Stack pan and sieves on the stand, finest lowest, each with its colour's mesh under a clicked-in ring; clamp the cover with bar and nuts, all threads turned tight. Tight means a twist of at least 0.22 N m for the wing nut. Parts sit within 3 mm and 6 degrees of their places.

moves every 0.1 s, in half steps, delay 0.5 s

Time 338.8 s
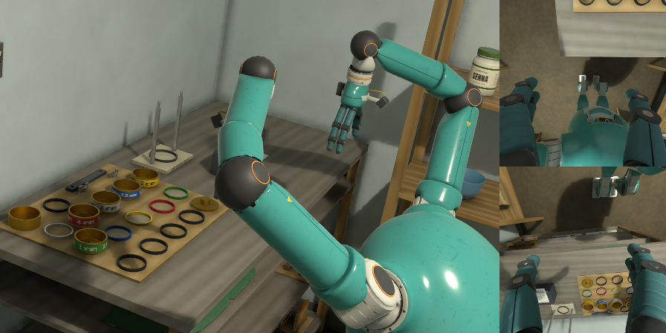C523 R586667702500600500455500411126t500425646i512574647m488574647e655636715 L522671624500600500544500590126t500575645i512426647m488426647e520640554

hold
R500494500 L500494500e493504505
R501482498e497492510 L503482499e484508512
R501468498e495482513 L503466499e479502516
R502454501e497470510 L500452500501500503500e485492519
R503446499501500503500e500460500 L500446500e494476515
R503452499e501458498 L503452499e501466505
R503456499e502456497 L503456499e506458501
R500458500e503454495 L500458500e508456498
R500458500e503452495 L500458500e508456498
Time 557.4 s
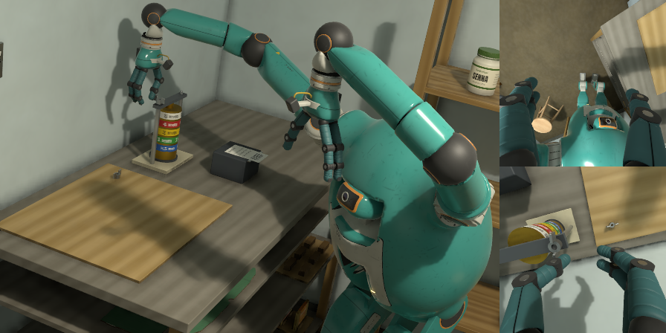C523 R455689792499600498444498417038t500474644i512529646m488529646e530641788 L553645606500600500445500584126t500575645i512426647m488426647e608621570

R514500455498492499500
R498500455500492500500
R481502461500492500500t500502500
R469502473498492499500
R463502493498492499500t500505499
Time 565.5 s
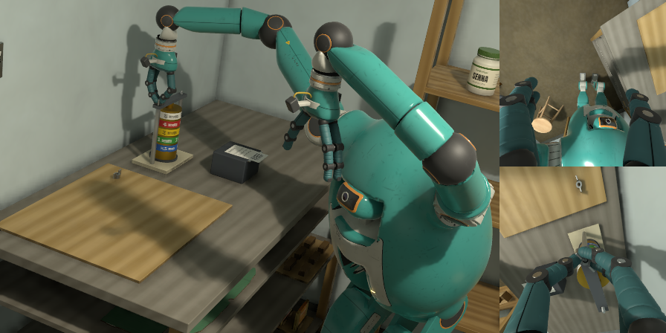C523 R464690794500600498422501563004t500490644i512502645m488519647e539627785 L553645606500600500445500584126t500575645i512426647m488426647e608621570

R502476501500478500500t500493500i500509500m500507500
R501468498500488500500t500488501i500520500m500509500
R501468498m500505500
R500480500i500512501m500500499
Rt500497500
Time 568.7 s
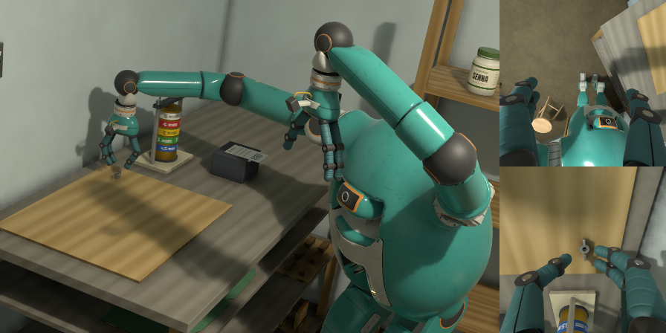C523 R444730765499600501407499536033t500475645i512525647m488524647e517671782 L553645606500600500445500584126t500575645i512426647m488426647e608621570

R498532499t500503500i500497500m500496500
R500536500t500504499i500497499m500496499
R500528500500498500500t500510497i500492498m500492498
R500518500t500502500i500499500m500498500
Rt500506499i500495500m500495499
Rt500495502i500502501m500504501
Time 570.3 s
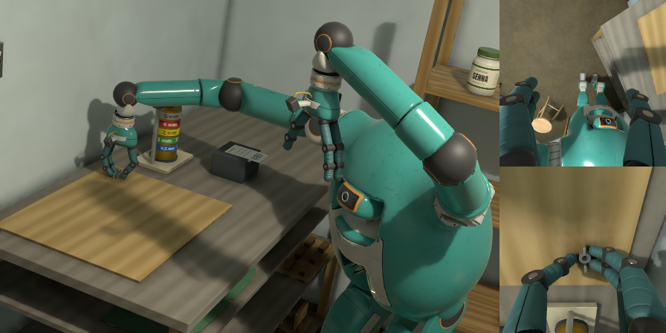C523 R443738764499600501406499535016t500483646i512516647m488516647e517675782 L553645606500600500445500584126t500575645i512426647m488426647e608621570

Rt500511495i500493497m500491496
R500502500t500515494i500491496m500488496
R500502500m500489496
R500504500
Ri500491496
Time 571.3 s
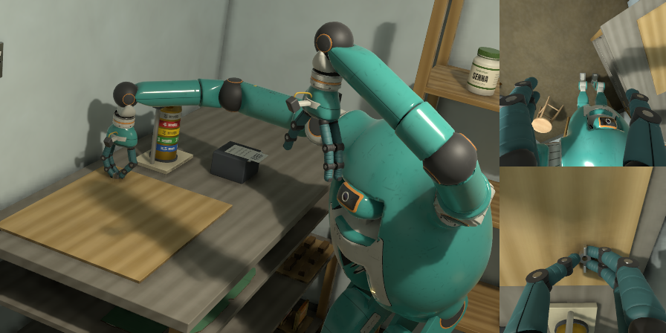C523 R444738764499600501406498535007t500488645i512512646m488512647e517675782 L553645606500600500445500584126t500575645i512426647m488426647e608621570

R499436502499488502500
R501416505500472500500
R506406513498450499500
R510406522499432497500
R513410533501424498500
R516414537498422499500
R519414539498422499500
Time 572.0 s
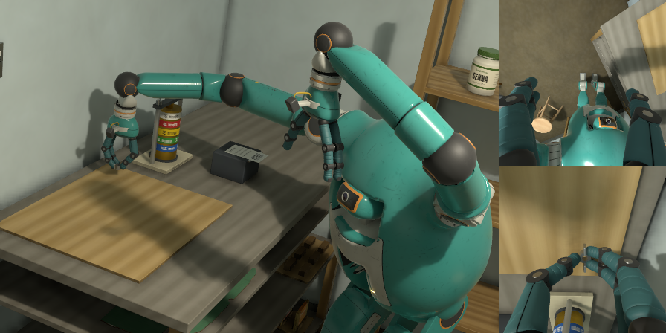C523 R444726765498600501403498526007t500488645i512512646m488512647e517669783 L553645606500600500445500584126t500575645i512426647m488426647e608621570

R518414540499422497500
R520418546501422498500
R523426552501422498500
R531442566499420497500
R536460574498422499500
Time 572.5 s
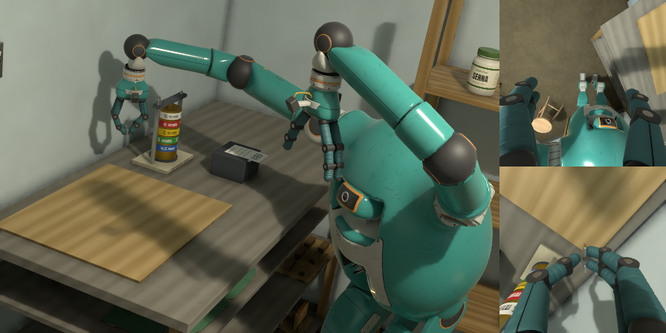C523 R447702773498600499409498458007t500488645i512512646m488512647e521656785 L553645606500600500445500584126t500575645i512426647m488426647e608621570

R537476581500422500500
R537488581500426500500
R533500572498434499500
R528500564500442500500
R522500547501458498500
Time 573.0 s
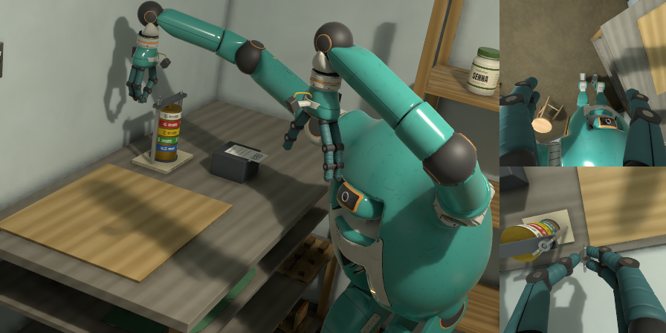C523 R454685789500600498460498408007t500488645i512512646m488512647e528642786 L553645606500600500445500584126t500575645i512426647m488426647e608621570

R514500529501474498500
R506502513501486498500
R502500504
hold
R500500500502500501500
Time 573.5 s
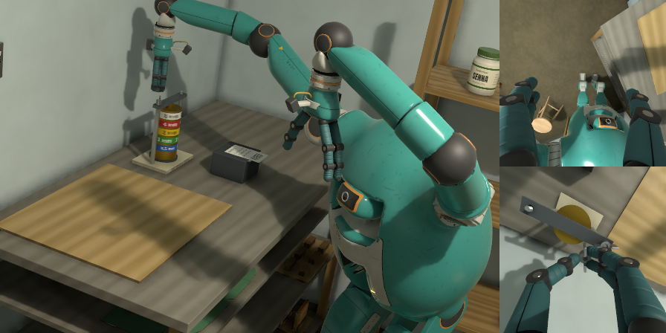C523 R462684807500600498515498401007t500488645i512512646m488512647e533635786 L553645606500600500445500584126t500575645i512426647m488426647e608621570

hold
hold
hold
B492496500
B480488500
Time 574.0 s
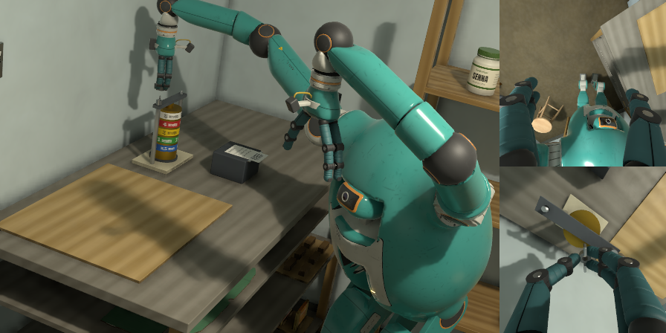C523 R463684809501600498521498402007t500488645i512512646m488512647e533634787 L553645606500600500445500584126t500575645i512426647m488426647e608621570

B468482500
R506502513497500501500 B463480500
B468482500
B482490501
hold
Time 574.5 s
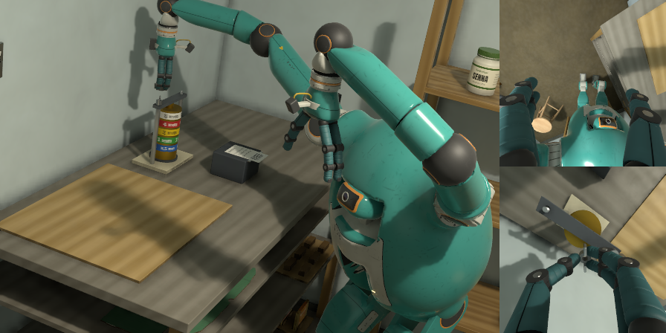C523 R464684811501600499521499402007t500488645i512512646m488512647e535634790 L554646608500600501445499584126t500575645i512426647m488426647e610621574

R494498487
hold
hold
hold
hold
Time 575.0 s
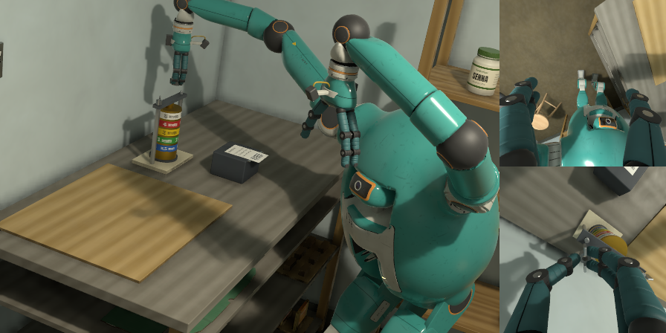C523 R472684827500600498521498402007t500488645i512512646m488512647e542634803 L562645624500600500445500584126t500575645i512426647m488426647e618621587

hold
R498504499
R499508502
R499510502
R500506500
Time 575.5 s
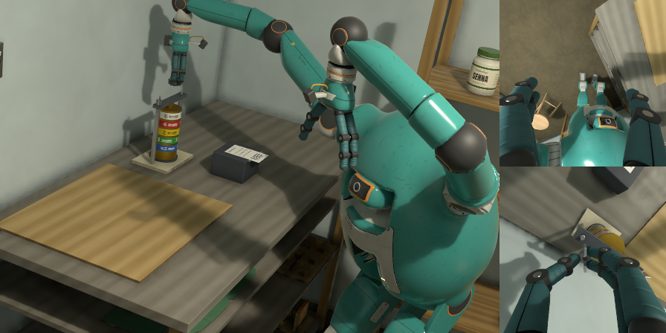C523 R472684825500600498521498402007t500488645i512512646m488512647e542634803 L562645623500600500445500584126t500575645i512426647m488426647e617621586

R501504498
hold
hold
hold
R511500504
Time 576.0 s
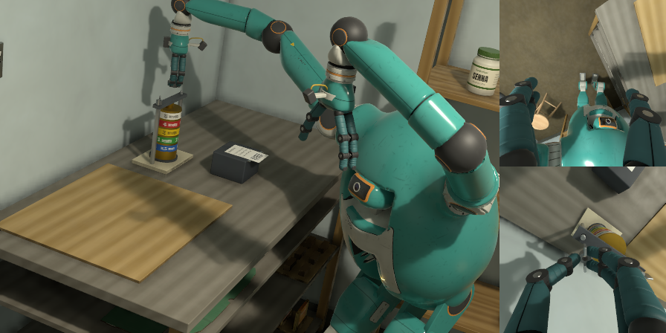C523 R472685825500600498521498402007t500488645i512512646m488512647e542635803 L562645623500600500445500584126t500575645i512426647m488426647e617621586

R526502508
R529504510
R524506507
R513508505
R503510502
R500510500
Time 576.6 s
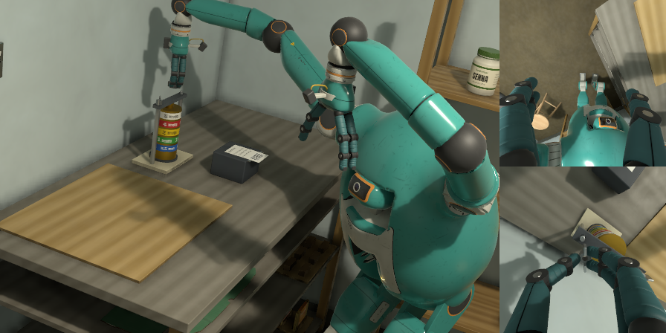C523 R473686826500600498521498402007t500488645i512512646m488512647e545631803 L562645623500600500445500584126t500575645i512426647m488426647e617621586

R500510500
R500508500
R500508500
hold
hold
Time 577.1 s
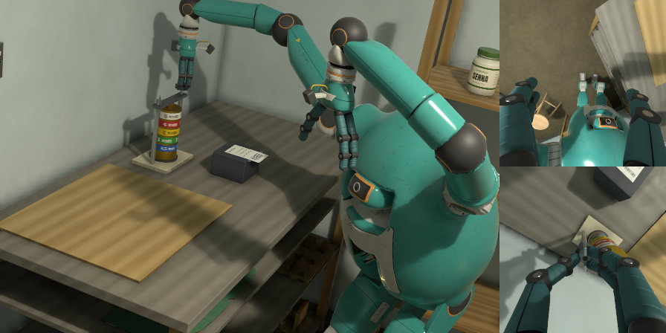C523 R477688827500600498521498402007t500488645i512512646m488512647e548629804 L562645623500600500445500584126t500575645i512426647m488426647e617621586

R500504500501544498500
R502504501501588498500
R502504501503608499500
R500504500503602499500e496486486
R500504500500564500500
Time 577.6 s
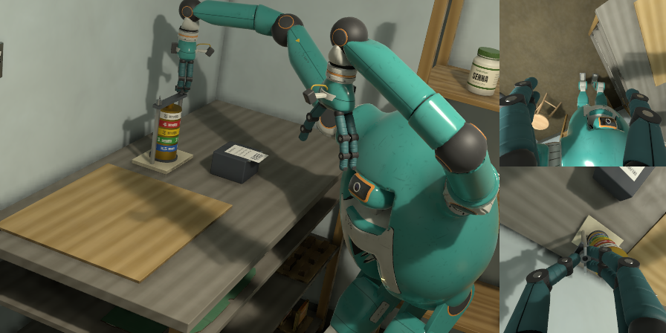C523 R478689827500600498521498402007t500488645i512512646m488512647e548629804 L562645622500600500445500584126t500575645i512426647m488426647e617621586

hold
hold
hold
R499500502
hold
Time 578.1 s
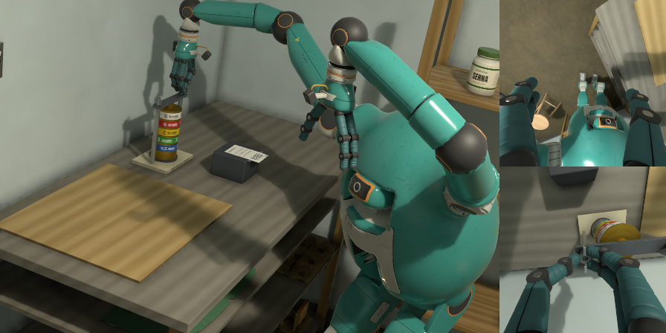C523 R478689827500600498446499416007t500488645i512512646m488512647e548626802 L562645622500600500445500584126t500575645i512426647m488426647e618621586

hold
hold
R500500500
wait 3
Rt500509496i500494498m500493497
Rt500503499i500498499m500498499
Rt500499500i500501500m500501500
Rt500498500i500502500m500502500
Rt500497500i500503500m500503500
Rt500495500i500504500m500504500
Rt500487500i500514500m500513500
Rt500485500i500517500m500515500
Ri500511500m500511500
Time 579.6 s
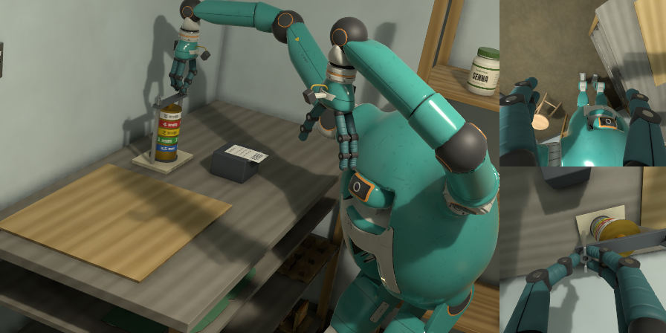C523 R478689827500600498445499417010t500486646i512514646m488514647e548626801 L562645623500600500445500584126t500575645i512426647m488426647e618621586

Ri500504500
hold
hold
hold
hold
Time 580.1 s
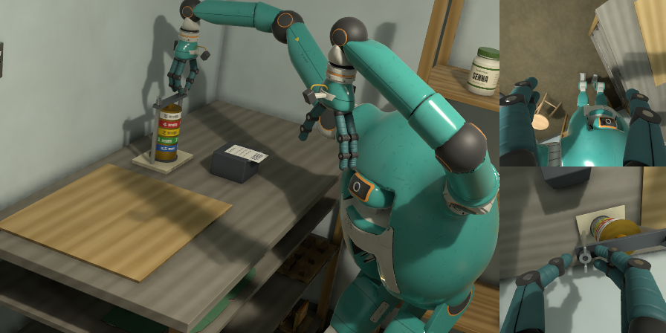C523 R478689827500600498445499417040t500472646i512529647m488528647e548626801 L562645623500600500445500584126t500575645i512426647m488426647e618621586

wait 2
R497496485
R496492470501500503500e512492502
R501492462501496503500e521486503
R506498457502494501500
R499500458500492500500
R485502462500490500500
R470500471500490500500t500503499
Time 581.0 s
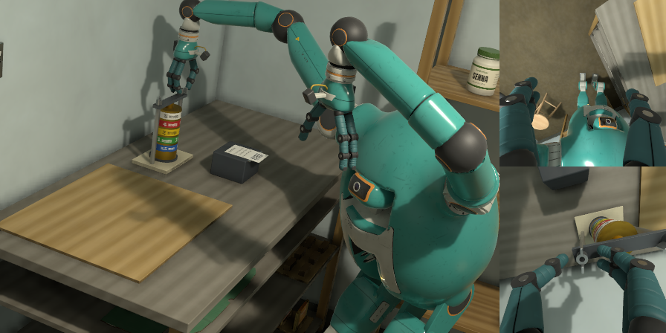C523 R478689824500600498445498417043t500470646i512529647m488529647e549625802 L562645623500600500445500584126t500575645i512426647m488426647e617621586

R464500486498490499500t500504499
R463502509498490499500t500504499
R469502526500490500500t500504500
R484502537500490500500t500502500
R497502542500490500500
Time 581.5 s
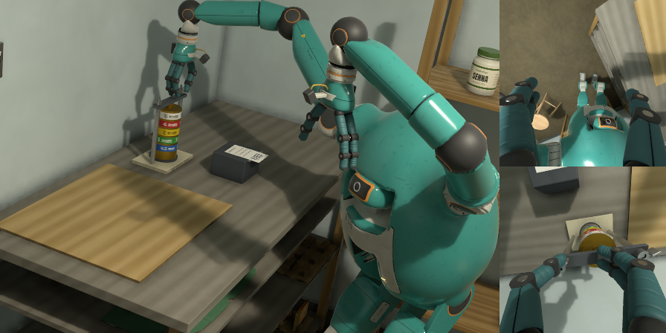C523 R476688814499600499452499413045t500467646i512529647m488529647e549624801 L562645623500600500445500584126t500575645i512426647m488426647e617621586

R512502539502490501500
R526502531502490501500t500497500
R537498516500490500500t500496501
R543498502500490500500t500495501
R540500482500492500500t500495501
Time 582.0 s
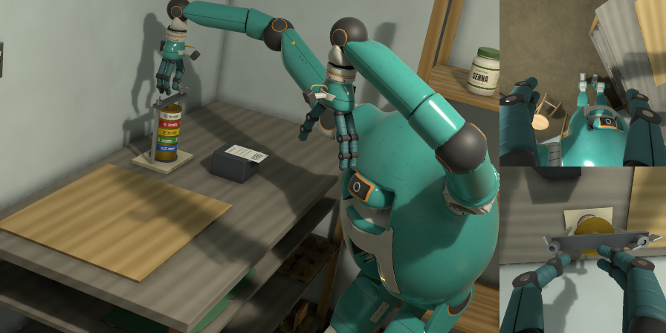C523 R470688820500600498460498408038t500474645i512529647m488529647e542634802 L562645622500600500445500584126t500575645i512426647m488426647e618621586

R533500466498492499500
R518500457498490499500e524484502
R503500455500490500500
R485502462500492500500
R471502474498492499500t500504499
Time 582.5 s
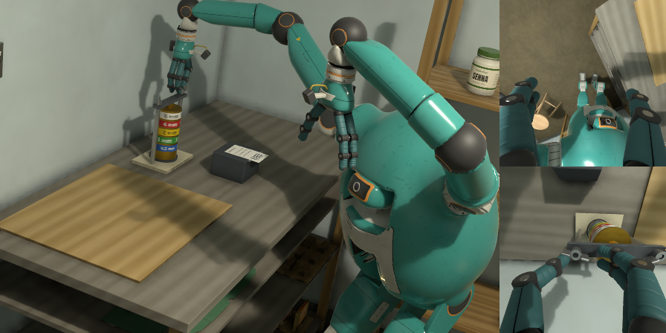C523 R478688823499600499468499405043t500469646i512529647m488529647e551625803 L562645623500600500445500584126t500575645i512426647m488426647e617621586

R463502493498490499500t500505499
R460500509500490500500t500505499
R467500525500490500500t500504500
R479502536500490500500t500502500
R497502542500490500500
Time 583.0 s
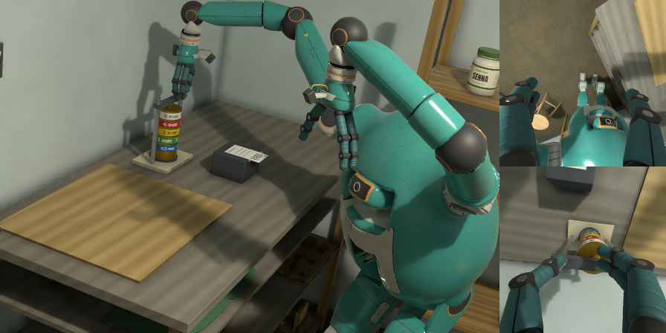C523 R478689813500600499477499403046t500466646i512529647m488529647e552624803 L562645623500600500445500584126t500575645i512426647m488426647e617621586

R513502542500490500500t500498500
R529500530502490501500t500496501
R538500517502490501500
R545500498500490500500t500495501
R542500483498490499500t500496501
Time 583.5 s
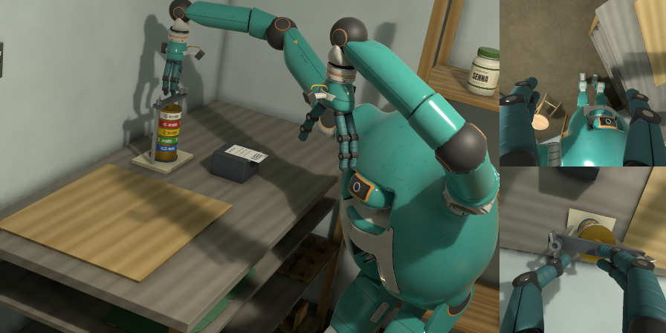C523 R471689819500600498486498401038t500474645i512529647m488529647e544633803 L562645622500600500445500584126t500575645i512426647m488426647e618621586

R532500468499492497500t500497500
R519500458500492500500
R502500457500490500500t500502500
R484500463498490499500
R470502476498490499500t500505499
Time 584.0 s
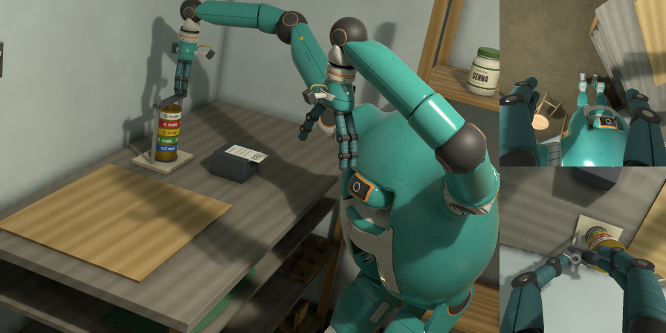C523 R481689822500600499495498400044t500468646i512529647m488529647e553625804 L562645623500600500445500584126t500575645i512426647m488426647e617621586

R463502493500492500500t500505499
R460502509500490500500t500505499
R464500526500490500500
R481502537500490500500
R497502542500490500500
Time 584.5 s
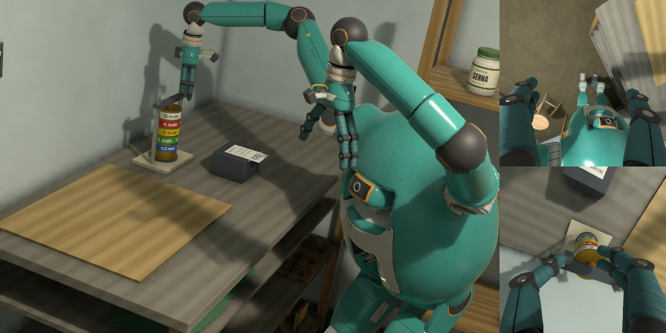C523 R480689813501600498504498400045t500467646i512529647m488529647e554624803 L562645623500600500445500584126t500575645i512426647m488426647e617621586

R515502538500490500500t500497501
R529500530500490500500t500496501
R539500516500490500500t500495501
R546500501500492500500e541458496
R544500484500492500500t500497500
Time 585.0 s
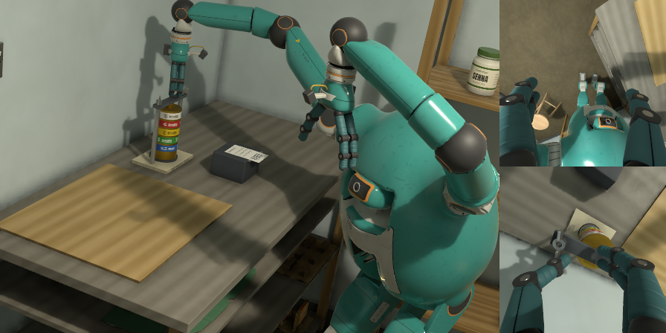C523 R473689819501600498513498401038t500474645i512529647m488529647e546631804 L562645622500600500445500584126t500575645i512426647m488426647e618621586

R536500470500490500500t500499500
R517500462500490500500
R500500461500492500500t500503500
R482500467498492499500t500504499
R470500476498490499500t500505499
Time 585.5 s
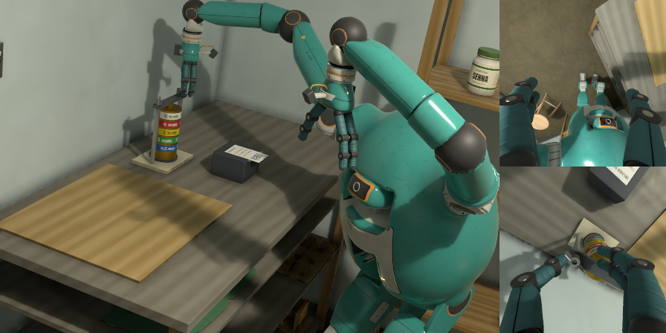C523 R483689822500600498522498402045t500467646i512529647m488529647e555623804 L562645623500600500445500584126t500575645i512426647m488426647e618621586

R460500493500490500500t500505499
R457500510500490500500
R467502525500490500500t500501500
R479504536500490500500
R497502542500490500500t500498501
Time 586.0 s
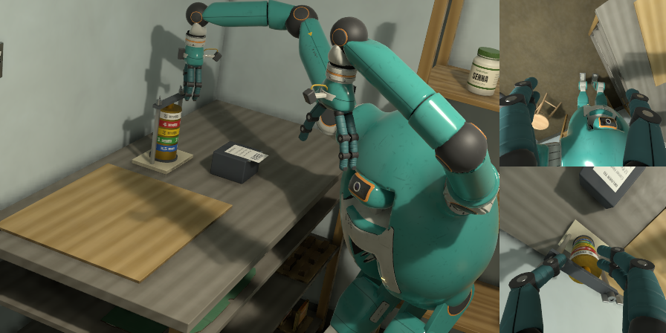C523 R482689814501600498530498405044t500468645i512529647m488529647e555623804 L562645623500600500445500584126t500575645i512426647m488426647e618621586

R512502539500490500500t500496501
R530500529500490500500
R543498518500490500500t500495501
R546498501500492500500
R536500489501492498500
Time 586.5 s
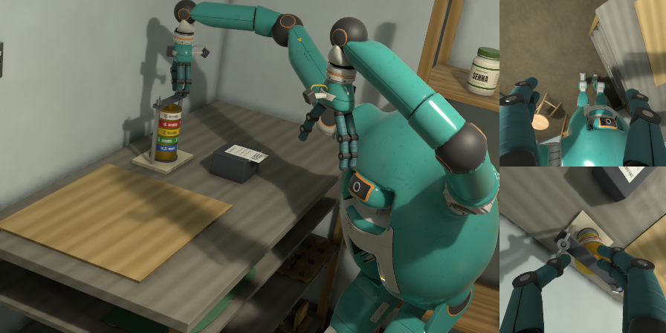C523 R475689820501600498539498408038t500474645i512529647m488529647e548630804 L562645622500600500445500584126t500575645i512426647m488426647e618621586

R494506503
R451510525500498500500
R455510523t500502500
hold
hold
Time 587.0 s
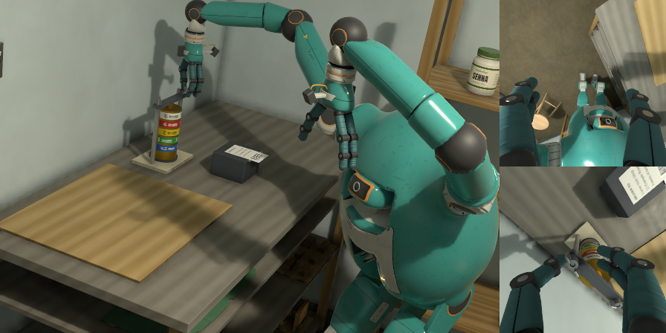C523 R484689823501600499547498412046t500467646i512529647m488529647e556624805 L562645623500600500445500584126t500575645i512426647m488426647e618621586

Rt500501499m500497499
hold
Rm500499500
R499502502
hold
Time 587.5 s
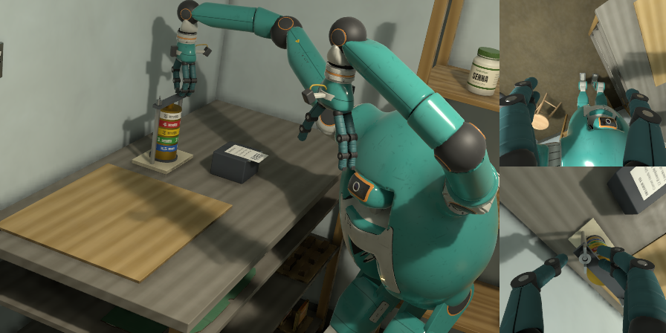C523 R478691827501600498548498412044t500469646i512529647m488530647e548631805 L562645623500600500445500584126t500575645i512426647m488426647e617621586

hold
hold
R500498500t500503500i500496500m500496500
R503498499t500504500i500495500m500495500
R503498499t500504500i500495500m500495500
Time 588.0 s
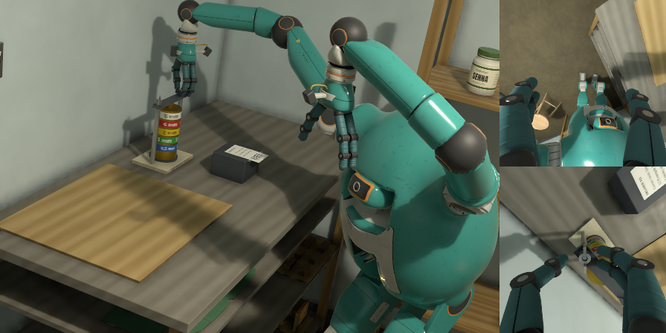C523 R477691827501600499548498412042t500470645i512529647m488529647e548631805 L562645623500600500445500584126t500575645i512426647m488426647e618621586

Rt500504500i500495500m500495500
Rt500504500i500495500m500495500
Rt500504500i500495500m500495500
Rt500504500i500495500m500495500
Rt500504500i500495500m500495500
Rt500504500i500495500m500495500
Rt500504500i500495500m500495500
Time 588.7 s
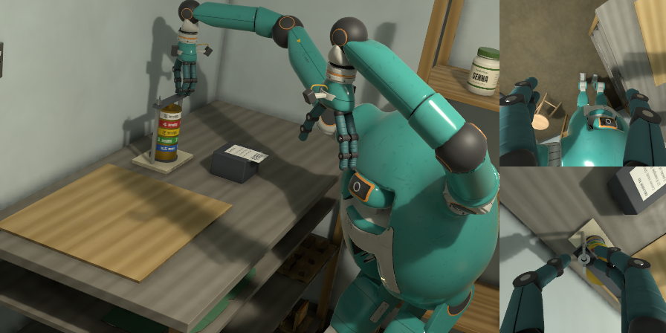C523 R478690827501600499548498412031t500475645i512523647m488523647e549630805 L562645623500600500445500584126t500575645i512426647m488426647e618621586

Rt500504500i500495500m500495500
Rt500504500i500495500m500495500
Rt500504501i500495500m500499500
Rt500504500i500495500
R499500502t500501500i500499500m500497499
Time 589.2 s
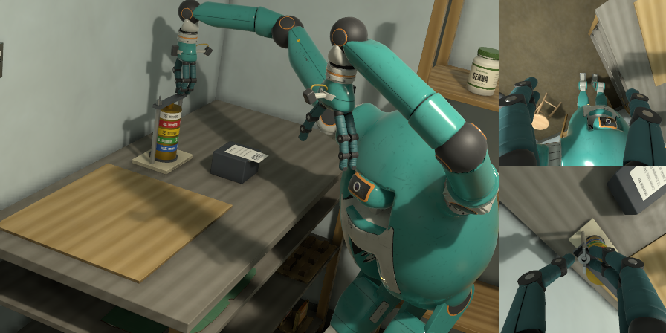C523 R478690827501600499548498412018t500481645i512516647m488516647e549630805 L562645623500600500445500584126t500575645i512426647m488426647e618621586

Rt500506497i500495497m500491497
R499500502500524500500t500510495i500491495m500488495
R502500501501566498500t500511495i500490495m500488495
R502500501503598499500t500511495i500490496m500487495e497488489
R502498501502608501500t500512494i500490496m500486494
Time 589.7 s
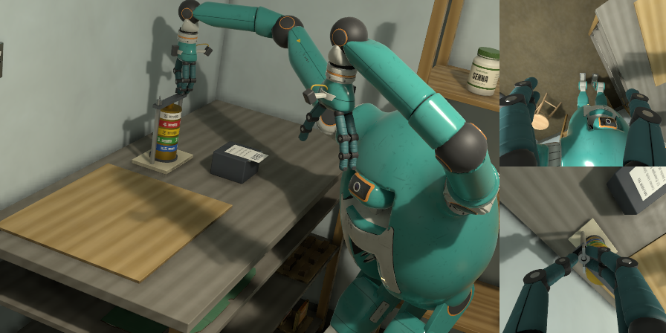C523 R478690827501600499548498412010t500485646i512511648m488514647e549630805 L562645623500600500445500584126t500575645i512426647m488426647e618621586

R502498501502600501500t500511495i500492497m500488495
R502498501502588501500t500512494i500491496m500486494
R502498501503576499500t500513494i500490496m500485494
R501498503503566499500
R501498503502562501500m500484494
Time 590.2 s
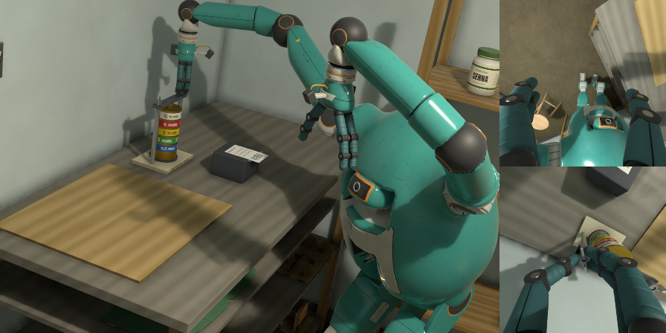C523 R478691827501600498488499401006t500487644i512509646m488512647e548629804 L562645622500600500445500584126t500575645i512426647m488426647e618621586

R501498503502560501500t500513494
R501498503500562500500
R500500504500562500500m500482492
R500500504502562501500
R501502505503562499500t500513494i500497499m500480491e502500501
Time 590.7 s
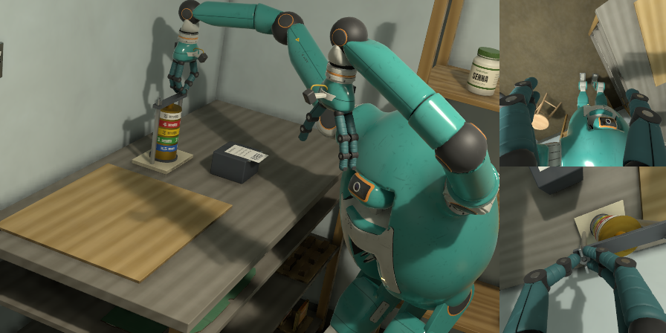C523 R478691826501600499427500432006t500488644i512508646m488513647e548627802 L562645622500600500445500584126t500575645i512426647m488426647e618621586

R501502505503552499500i500501501
R500504507501538498500
R502504508500526500500t500511495m500480491
R502504508502522501500
R502504508503522499500
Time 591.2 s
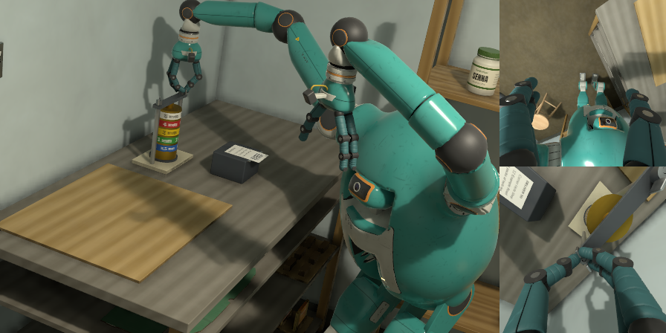C523 R478690825501600498402500481002t500489643i512502643m488516648e548626801 L562645622500600500445500584126t500575645i512426647m488426647e618621586

R500504507503524499500
R500504507503524499500
R502504508503522499500i500502501m500478490
R499502502500500500500
hold
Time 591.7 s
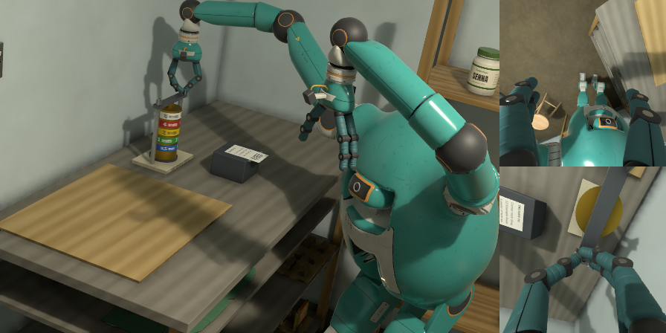C523 R478690825500600498400501505003t500489643i512502644m488517649e548626801 L562645622500600500445500584126t500575645i512426647m488426647e618621586

Rt500511496m500476489
Rm500475489
hold
R501502503t500510496i500502501m500478490
R501502503500490500500t500505498i500501500m500490496
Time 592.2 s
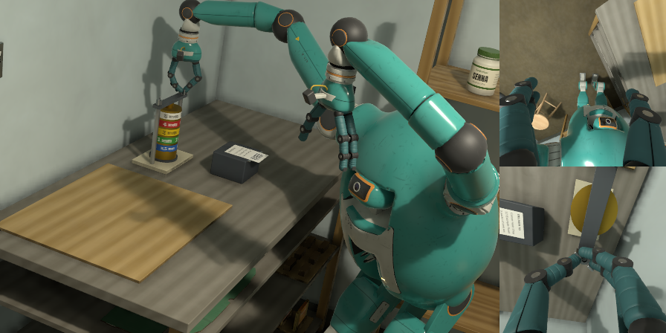C523 R478690825500600498401501513003t500489643i512503644m488517648e548626801 L562645623500600500445500584126t500575645i512426647m488426647e617621586

R501502503500474500500t500499500i500501500m500501500
R499500502501466498500t500498500i500502500m500502500
R499498502501464498500t500497500i500503500m500504500
R499492502500468500500t500496500i500504500m500505500
R502480501500476500500t500489501i500514501m500508499
R501470498500486500500t500480501i500523502m500514499
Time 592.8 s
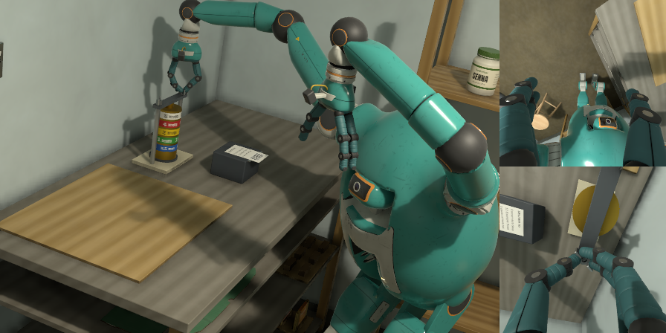C523 R478690825501600497400501504004t500489644i512504644m488516648e548626802 L562645622500600500445500584126t500575645i512426647m488426647e618621586

R501464498t500474501i500530502m500520498
R501464498t500479501i500526501m500518499
R499462497
R498456480
R498444455i500504500
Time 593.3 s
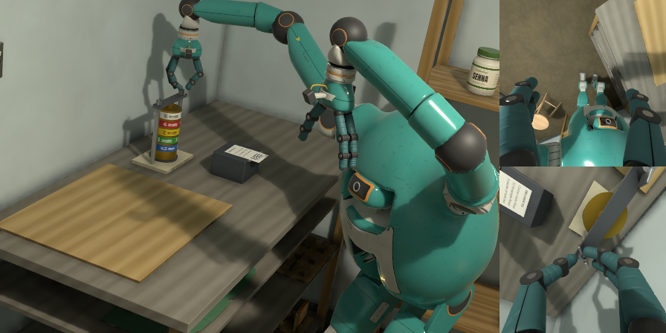C523 R478686825501600498402501479027t500477645i512516645m488525648e548626802 L562645623500600500445500584126t500575645i512426647m488426647e618621586

R499454430
R499476409
R498492402e517480494
R498496400e511494502
R498498400e504496498
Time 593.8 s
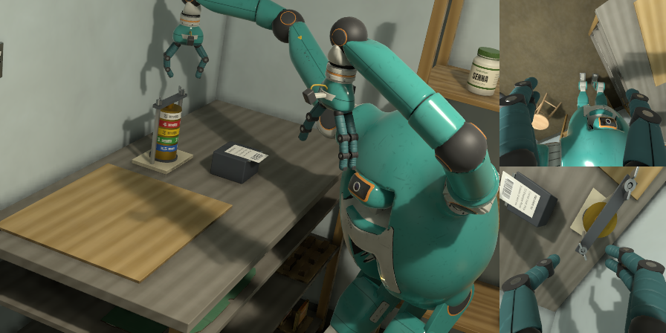C523 R478674821501600498402501479069t500457646i512542646m488542647e548624800 L562645623500600500445500584126t500575645i512426647m488426647e618621586

R498498400
R498496400
R499496401e484508496
R500498412497500501500e481512496
R498498427
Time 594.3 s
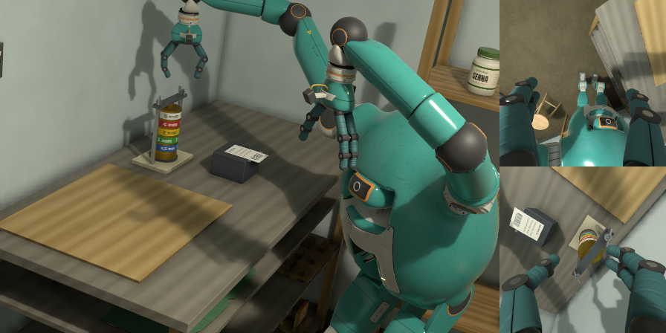C523 R478670795502600499402501479069t500456646i512543646m488543647e551619798 L562645623500600500445500584126t500575645i512426647m488426647e618621586

R498498448
R499498465
R499500481
hold
hold
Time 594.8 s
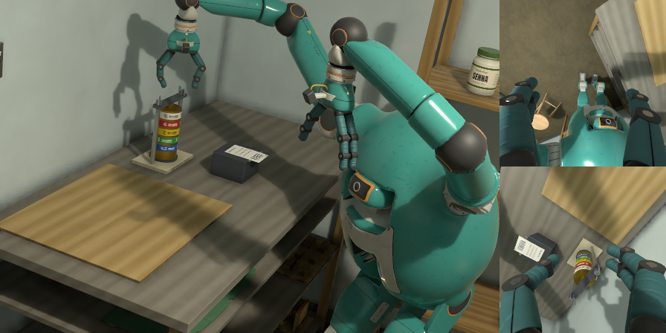C523 R478669770502600499402501479069t500456646i512543646m488543647e547620795 L562645623500600500445500584126t500575645i512426647m488426647e617621586

hold
hold
R500498500
hold
R502498501
hold
